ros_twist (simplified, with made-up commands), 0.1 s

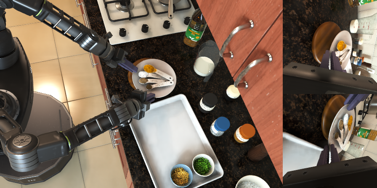R 689 -202 73, 63 46 -62, 17 70 70, 8. L 639 -53 72, 70 -23 -67, 55 -42 72, 8. Camera 435 -718 1242, 16 41 -90, 98 -19 9

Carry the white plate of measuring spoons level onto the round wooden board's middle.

right_twist: {linear: {x: -0.023, y: 0.103, z: -0.039}, angular: {x: 0.00, y: 0.00, z: 0.00}}
right_gripper: {position: 0.000}
left_twist: {linear: {x: -0.019, y: 0.106, z: -0.037}, angular: {x: 0.00, y: 0.00, z: 0.00}}
left_gripper: {position: 0.000}
